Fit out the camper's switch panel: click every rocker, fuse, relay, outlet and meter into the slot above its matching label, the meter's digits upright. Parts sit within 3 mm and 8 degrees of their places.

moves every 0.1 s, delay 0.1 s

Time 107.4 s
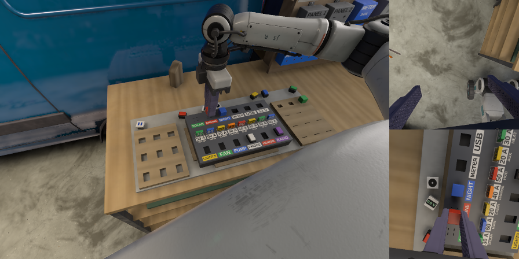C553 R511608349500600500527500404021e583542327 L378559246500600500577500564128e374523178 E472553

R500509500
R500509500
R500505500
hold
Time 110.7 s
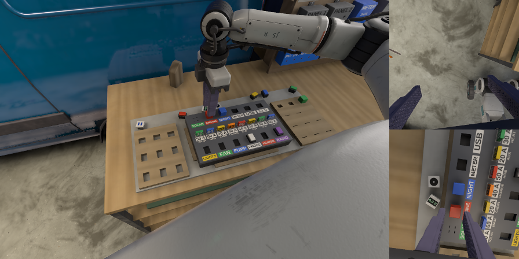C553 R508604350500600500522500402034e580540328 L378559246500600500577500564128e374523178 E472553

R463493510499517500500
R462499511500517500500
R466510510501516500500
R472520508501513500500
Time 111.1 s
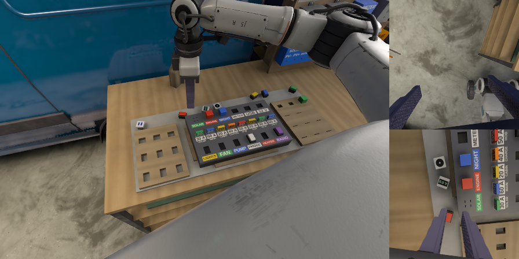C553 R492603354501600499497499400028e563541332 L378559246500600500577500564128e374523178 E472553

R484524505501507501500
R495521502501503501500
R499513500
hold
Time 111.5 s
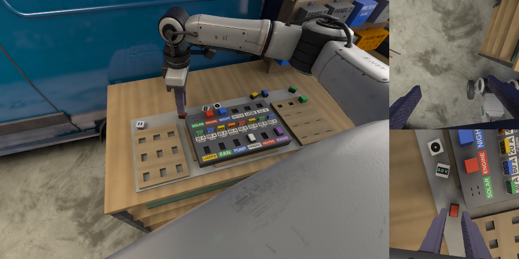C553 R488612355500600500489500401028e559544332 L378559246500600500577500564128e374523178 E472553

hold
hold
R499511500500499500503
R498520500
R499519500
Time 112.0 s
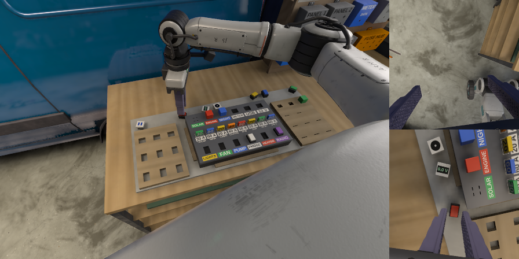C553 R487615355500600500490500400028e558546332 L378559246500600500577500564128e374523178 E472553

R499512500
R500507500
hold
hold
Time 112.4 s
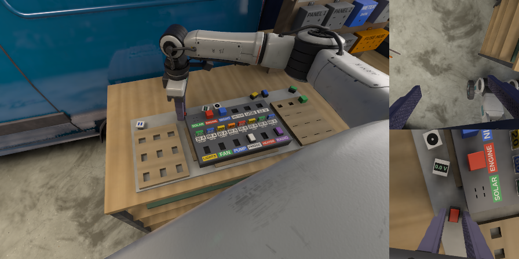C553 R487620355500600500490500400031e558548331 L378559246500600500577500564128e374523178 E472553

R500499500500500500469
hold
hold
hold
hold
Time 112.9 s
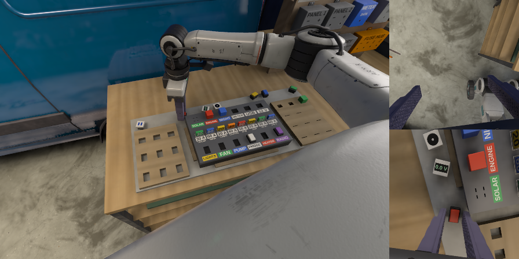C553 R487620355500600500490500400019e558548331 L378559246500600500577500564128e374523178 E472553

hold
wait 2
R500486500
R501471500
R505459498500503500500
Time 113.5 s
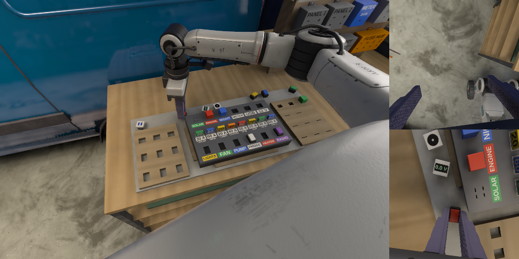C553 R487615355500600500490500400019e559545332 L378559246500600500577500564128e374523178 E472554

R511456495500506500500
R523470491499511500500
R533489487499516499500
R536499486499518499500
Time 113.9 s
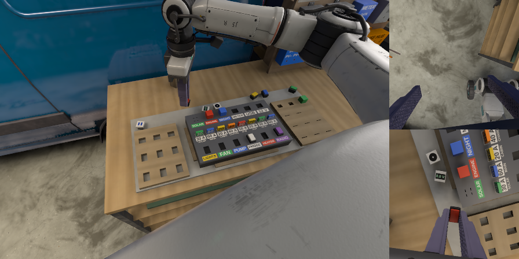C553 R495601353500600500477500403019e569540331 L378559246500600500577500564128e374523178 E472553

R536500486499519500500
R536500486500519500500
R537500486500518499500
R537501486499518499500
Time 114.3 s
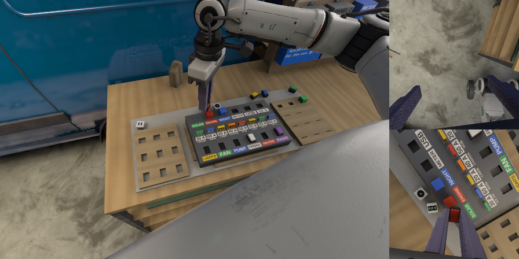C553 R511600346500600501450501413019e585540326 L378559246500600500577500564128e374523178 E472553

R536501486499518500500
R536500486499518500500
R536500486499519499500
R536500486500519499500
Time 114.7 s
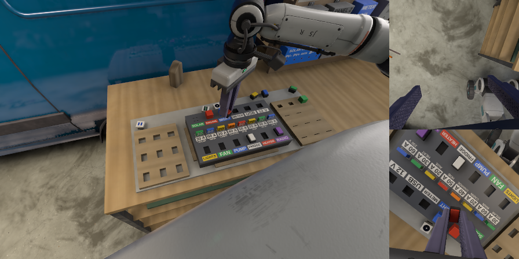C553 R527601340500600500428500431019e601539317 L378559246500600500577500564128e374523178 E472553

R536500486500518500500
R536500486499518500500
R536501486499518500500
R534505486500517499500
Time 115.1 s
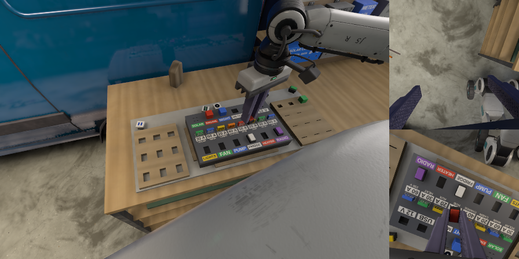C553 R543601334500600500411500454019e615536304 L378559246500600500577500564128e374523178 E472553

R531510488500516499500
R520516493500510500500
R508519497500504500500
R502513499
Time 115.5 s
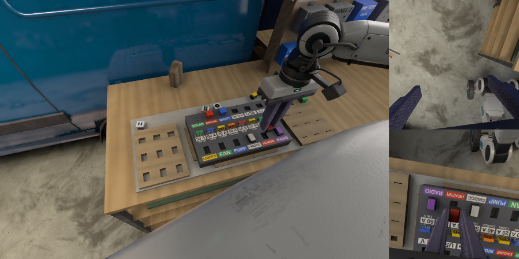C553 R554606329500600500404500472019e621533295 L378559246500600500577500564128e374523178 E472553

hold
R500500500
hold
hold
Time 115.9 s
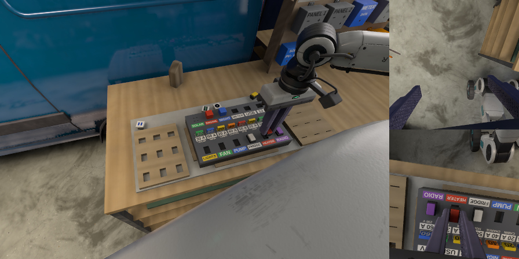C553 R555608329500600500404500473019e621533295 L378559246500600500577500564128e374523178 E472553

R499503500
R499507500
R500509500
R500509500
R500508500
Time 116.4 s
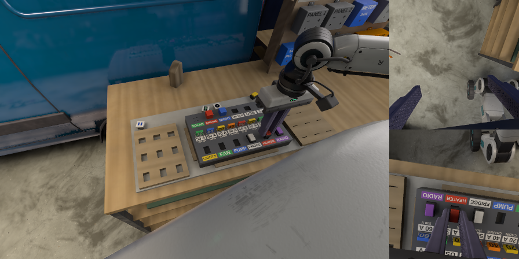C553 R554611329500600500404500473019e621534296 L378559246500600500577500564128e374523178 E472553

R500510500
R500514500
R500517500
R500517500
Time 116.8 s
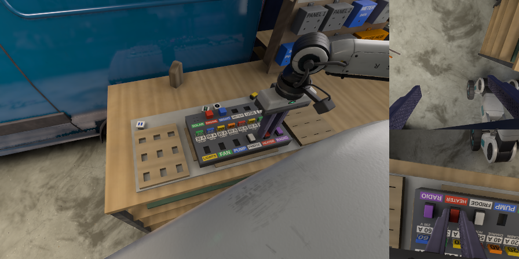C553 R555613330500600501404501473019e621534297 L378559246500600500577500564128e374523178 E472553

hold
hold
hold
hold
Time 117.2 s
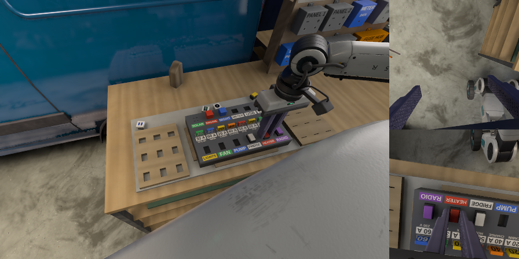C553 R555613330500600500404501473019e621534297 L378560246500600500577500564128e374523178 E472553

R500506500
R500500500
R500498500
hold
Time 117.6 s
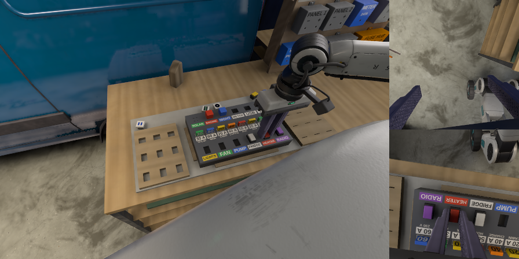C553 R554613329500600500404500473019e621534296 L378559246500600500577500564128e374523178 E472554

hold
hold
R500498500500500500513
hold
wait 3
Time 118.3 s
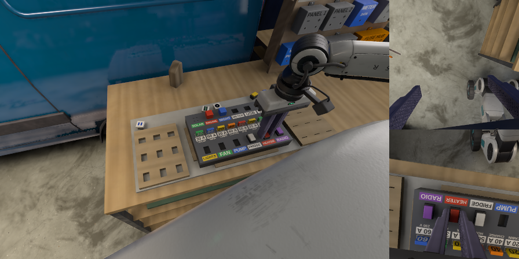C553 R554613329500600500404500473032e621534296 L378559246500600500577500564128e374523178 E472554

hold
R500499500
R501488502
R504479506500498500500
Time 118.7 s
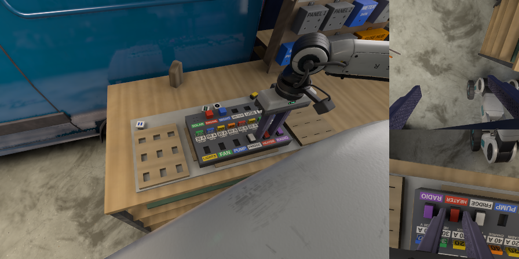C553 R554612329500600500404500473032e621534296 L378559246500600500577500564128e374523178 E472553

R514482518499494500503
R524489532499490500500
R529496539500488500500
R530499540500487500500
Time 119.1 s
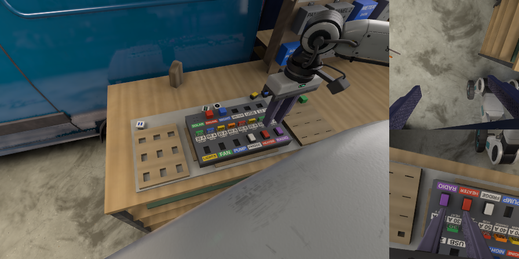C553 R562605340500600499407500462035e622533295 L378559246500600500577500564128e374523178 E472553

R530500540500487500500
R530501540501487500500
R530501540501487500500
R530500541501488499500
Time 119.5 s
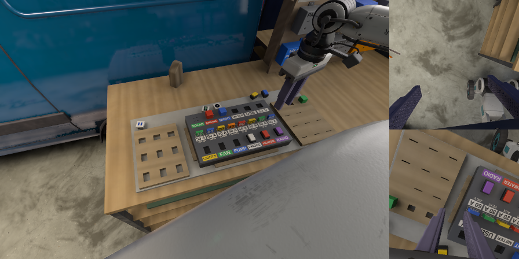C553 R575605358499600499417499445035e619534298 L378559246500600500577500564128e374523178 E472553

R530501541501488499500
R530501541501487499500e486503519
R530500541501487499500e483501522
R529501541501487500500
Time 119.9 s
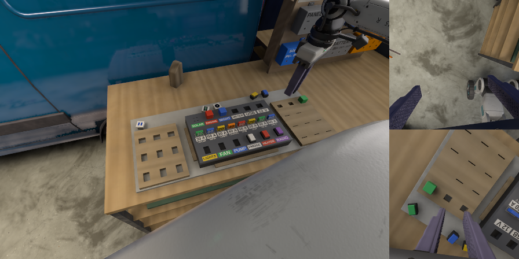C553 R589606376500600499429499430035e613537307 L378560246500600500577500564128e374524177 E472553

R527506538501488500500
R523512532501490499500
R514517520501494498500
R506519509
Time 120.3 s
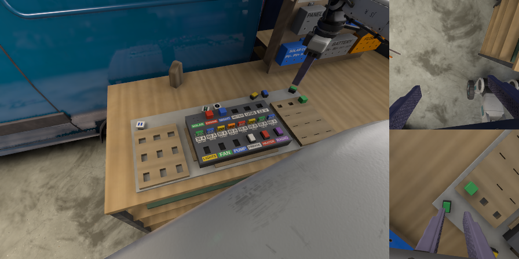C553 R600609390499600499441498419035e602539317 L378559246500600500577500564128e374523177 E472553

R502513503501499499500
hold
hold
hold
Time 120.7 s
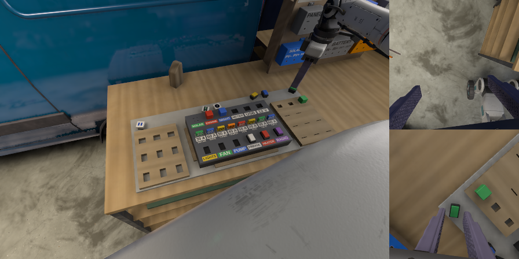C553 R601613392500600500442500418035e601540317 L378559246500600500577500564128e374523178 E472553

R500510499
R501519499
R500517499
R500511499
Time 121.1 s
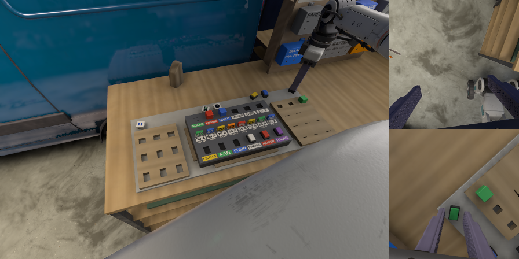C553 R601618391500600499442500418035e601542317 L378559246500600500577500564128e374523177 E472553

R500505500
hold
hold
R500500500500500500465
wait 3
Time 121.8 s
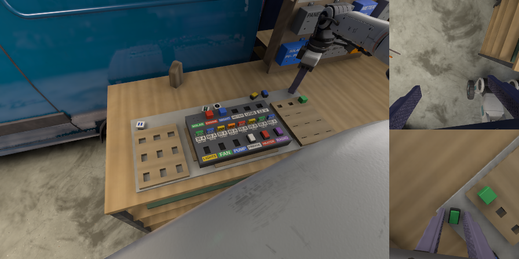C553 R601620391500600500442500418035e601543317 L378559246500600500577500564128e374523178 E472553

hold
hold
hold
hold
R498486498
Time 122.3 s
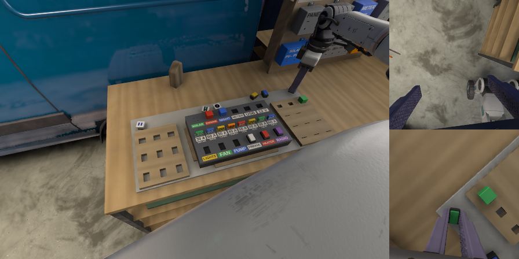C553 R601620391500600500442500418019e601543317 L378559246500600500577500564128e374523178 E472553

R494473495500502500500
R484469486500504500500
R473472476500506500500
R466479469500508500500
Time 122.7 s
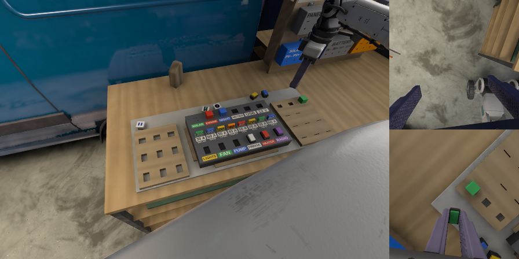C553 R594608385501600501438501422019e608538311 L378559246500600500577500564128e374523178 E472553

R462488465499509501500
R460496464499510501500
R460499464499510501500
R460500464499510501500
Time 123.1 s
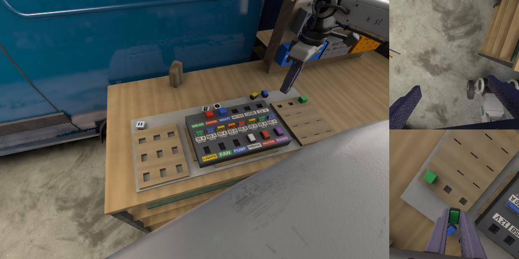C553 R577605370501600501427501432019e615536304 L378559246500600500577500564128e374523178 E472553

R460501464499510501500
R459501464499509501500
R459500465499509501500
R460500465499510500500
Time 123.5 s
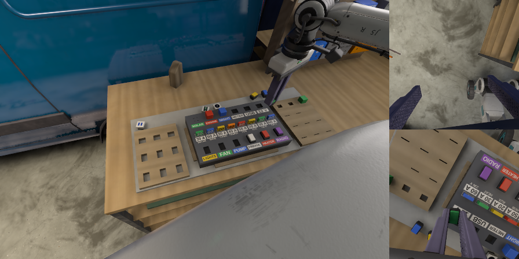C553 R559604354500600501418501443019e615536304 L378559246500600500577500564128e374523178 E472553

R460501464499510500500
R460501464499509501500e490501512
R460500465499509501500e486502515
R460500465500510500500e483505518
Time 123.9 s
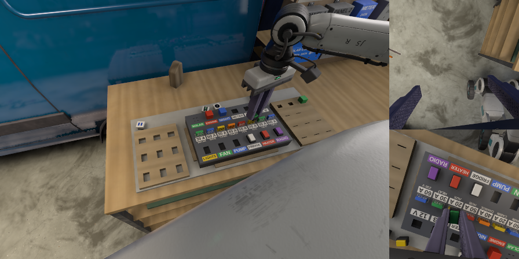C553 R541605338500600500410500456019e610537309 L378559246500600500577500564128e374523178 E472553

R460501465499510500500e478506521
R461502466499510501500
R464504468500509501500
R474509476500506500500
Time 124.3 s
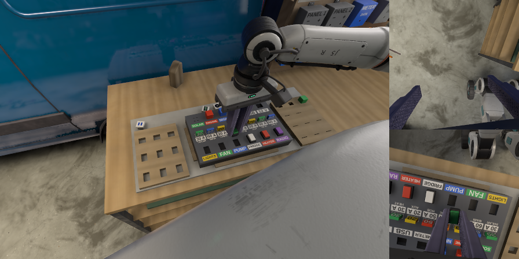C553 R524605322500600501405500469019e599541319 L378559246500600500577500564128e374523178 E472553

R485511486499504500500
R493507494
hold
hold
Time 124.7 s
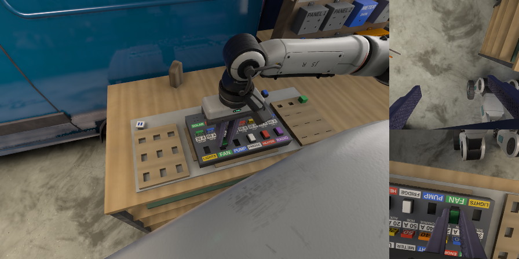C553 R520608319500600500404500472019e595543321 L378559246500600500577500564128e374523178 E472553

hold
R500504500
R500507500
R500508500
R500508500
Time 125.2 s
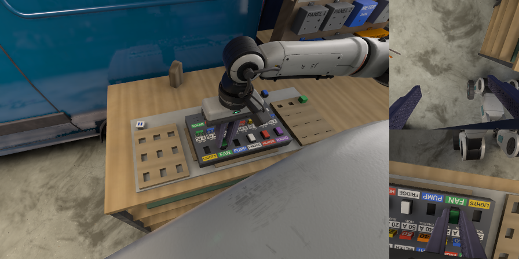C553 R520610319500600500404500472019e595544321 L378559246500600500577500564128e374523178 E472553

R500509500
R500510500
R500514500
R500517500
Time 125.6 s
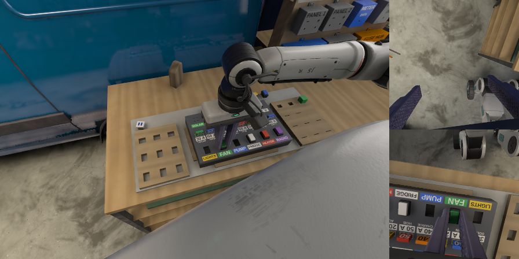C553 R520612319500600500404500472019e595545321 L378559246500600500577500564128e374523178 E472553

R501517500
hold
hold
hold
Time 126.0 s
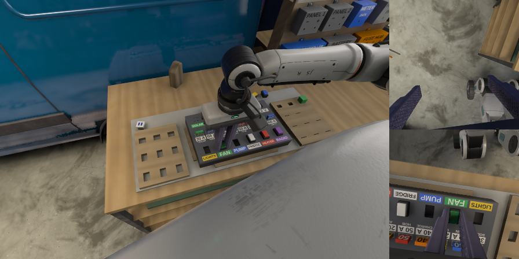C553 R520614319500600500404500472019e595545321 L378560246500600500577500564128e374524178 E472553

hold
R500506500
R500500500
R500499500
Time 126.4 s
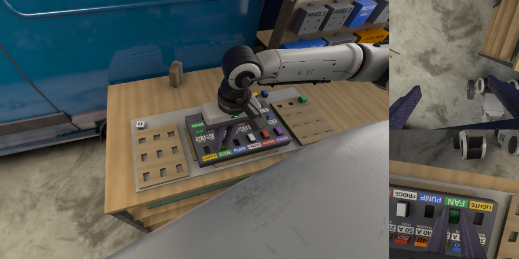C553 R520613319500600500404500472019e595545321 L378559246500600500577500564128e374523178 E472553

R500498500
hold
hold
R500498500500500500513
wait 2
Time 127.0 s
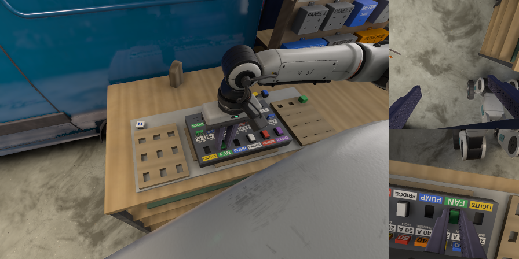C553 R520613319500600500404500472019e595545321 L378559246500600500577500564128e374523178 E472553

hold
hold
hold
R498494501
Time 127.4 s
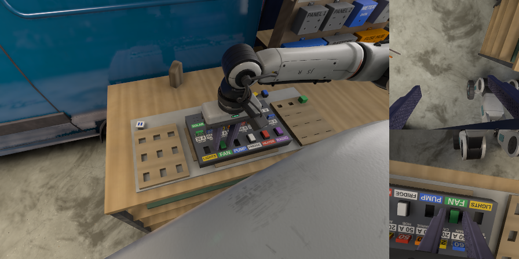C553 R520613319500600500404500472032e595545321 L378559246500600500577500564128e374523178 E472553

R496481502500501500500
R484478506500503500500
R465486512500505500503e464496519
R453494517500506500500
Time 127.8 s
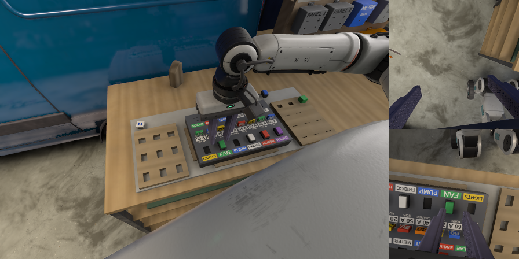C553 R511605322500600500403500477032e586542325 L378559246500600500577500564128e374523178 E472553

R450498519500507500500
R449500519501507500500
R449501518501507500500
R449501518501507501500
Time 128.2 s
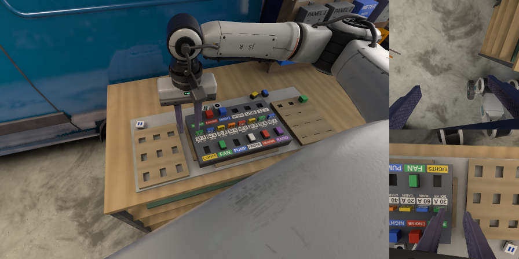C553 R489605330501600499401501487035e563543332 L378559246500600500577500564128e374523178 E472553

R449501519501507501500
R449501520501507501500
R449501519501507501500
R451503519501507501500
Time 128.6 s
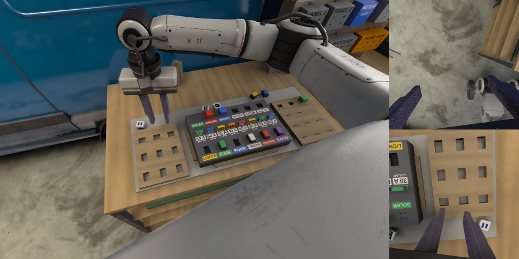C553 R466605338501600499400501498035e540543331 L378559246500600500577500564128e374523178 E472553

R453508518501507501500
R465514514501505501500
R482520508501502501500
R495518503
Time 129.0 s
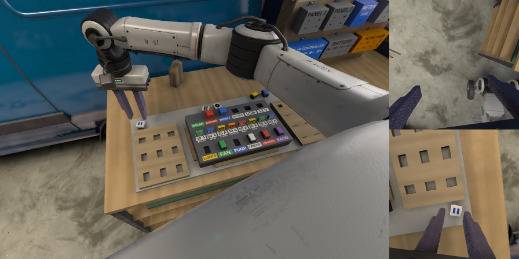C553 R452610343501600499400501505035e524544326 L378559246500600500577500564128e374523178 E472553

R499509501
R500503501
hold
hold
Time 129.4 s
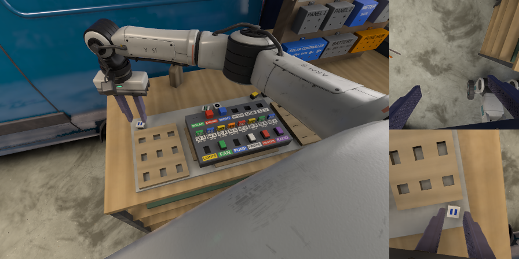C553 R451612344500600500400500505035e524545325 L378559246500600500577500564128e374523178 E472553

hold
R501510500
R501519500500499500500
R501517500
R500510500
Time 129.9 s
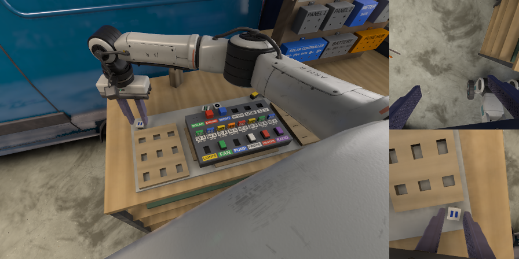C553 R451618344500600500400500504035e524548325 L378559246500600500577500564128e374523178 E472553

R500505500
hold
hold
R500499500500500500465
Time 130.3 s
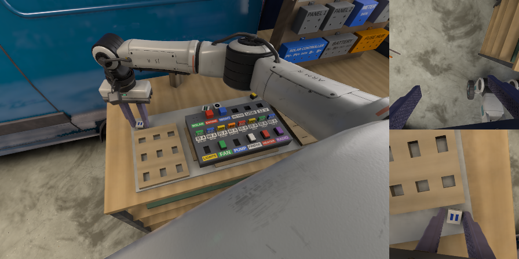C553 R451619344500600500400500504035e524548325 L378559246500600500577500564128e374523178 E472553

hold
hold
hold
hold
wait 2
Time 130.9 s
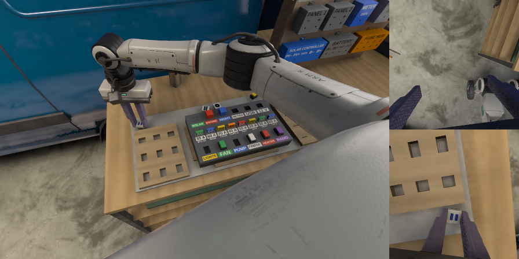C553 R451619344500600500400500504024e524548325 L378559246500600500577500564128e374523178 E472553

hold
R501487500500501500500
R505474501500502500500
R518467503500506500500
R531468504499511500500
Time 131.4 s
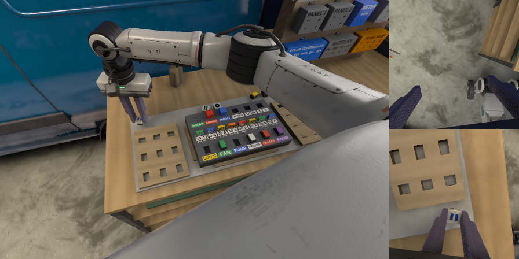C553 R455610344500600501400500509024e529544328 L378559246500600500577500564128e374523178 E472553

R540475506499515500500
R545485507499518499500
R547494507499518499500
R548498507500518499500
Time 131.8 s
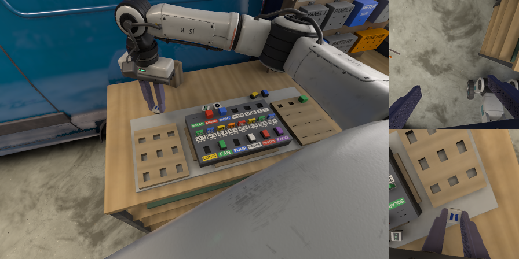C553 R474602347499600500406499534024e548542332 L378559246500600500577500564128e374523178 E472553

R548500508500518499500
R547500508499518500500
R546500507499517500500
R547500507500517499500
